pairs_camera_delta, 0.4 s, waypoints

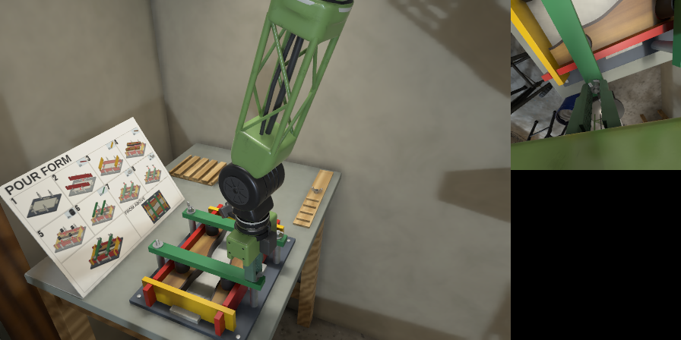R -4 222 729, 1 86 51, 52 -44 73, 14. Base. Camera 663, 0 -86 -51

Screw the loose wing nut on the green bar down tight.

position x=+0 y=+0 z=+0 rotation rx=+0.1 ry=+22.6 rz=+13.9 grip=-14 | base forward=+0 left=+0 turn_left=+0.0
